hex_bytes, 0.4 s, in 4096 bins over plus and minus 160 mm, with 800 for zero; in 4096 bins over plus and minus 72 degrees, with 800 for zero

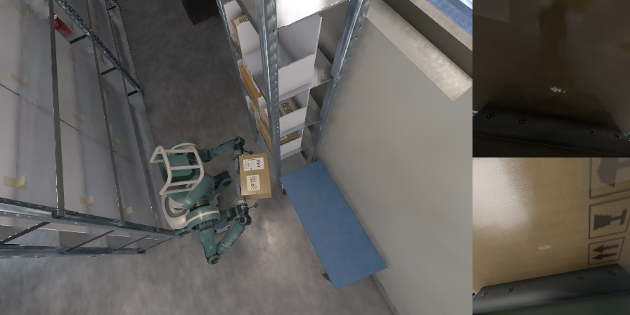R -245 1389 376, -17 0 98, -1 100 0, 80. L -252 1389 486, -6 0 -100, 2 -100 0, 80. Base. Camera 1619, -17 91 38, 98 19 0

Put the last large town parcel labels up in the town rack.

7FD7F980080080080044B802804805800800800469805821800
